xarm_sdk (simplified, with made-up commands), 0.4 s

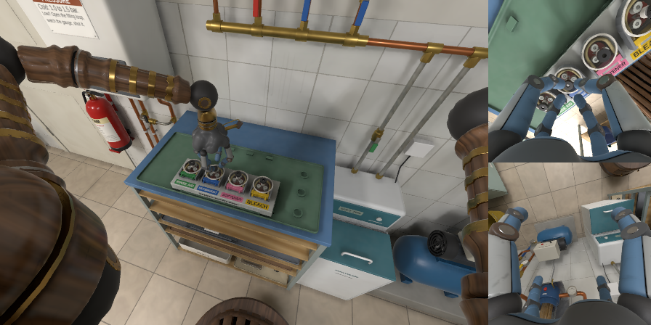R 516 -705 260, 0 0 -100, 84 54 0, 195, tips 0 -110 179, 109 0 179, 0 109 179, -109 0 179. L 565 296 124, 0 0 -100, 0 -100 0, 31, tips 0 25 178, 25 0 179, 0 -25 179, -25 1 179. Base. Camera 111 25 709, 63 21 -75, 32 -95 0
right.set_servo_cartesian([516.2, -705.0, 259.5, -179.9, 0.0, 122.8])
right.set_gripper_position(850)
right.move_thumb(0.0, -109.6, 178.9)
right.move_index(109.4, 0.0, 179.0)
right.move_middle(0.0, 109.4, 179.0)
right.move_ring(-109.4, 0.0, 179.0)
left.set_servo_cartesian([565.4, 296.1, 123.6, 179.9, 0.0, 0.1])
left.set_gripper_position(136)
left.move_thumb(0.0, 25.4, 178.2)
left.move_index(25.4, -0.1, 178.6)
left.move_middle(-0.2, -25.5, 178.8)
left.move_ring(-25.1, 0.6, 178.5)
base.move(0.0, 0.0, 0.0)

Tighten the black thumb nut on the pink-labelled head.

right.set_servo_cartesian([516.4, -704.8, 259.5, -179.9, 0.0, 122.8])
left.set_servo_cartesian([566.0, 268.9, 128.1, 180.1, 0.0, 40.7])
left.move_thumb(0.0, 25.5, 178.3)
left.move_index(25.4, -0.6, 178.7)
left.move_middle(-0.7, -25.1, 178.9)
left.move_ring(-24.9, 0.8, 178.7)
base.move(0.1, 0.0, 0.0)
